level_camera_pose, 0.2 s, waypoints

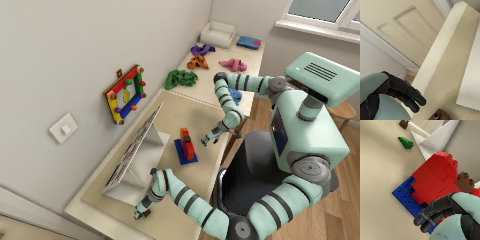R 212 798 520, 0 100 -1, -97 0 -26, 42, tips 13 12 104, 18 66 105, 3 66 105. L -97 812 191, 0 100 0, 74 1 67, 41, tips 13 -12 104, 17 -66 105, 3 -66 105. Base. Camera 868, 5 76 65, 100 -6 0
R553700380500600499403500474042t500500500i500500500m500500500 L476703298500600500574501567041t500500500i500500500m500500500 B500500500

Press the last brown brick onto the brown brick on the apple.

R553700380500600500403500474042 L476707297500600500574500567041
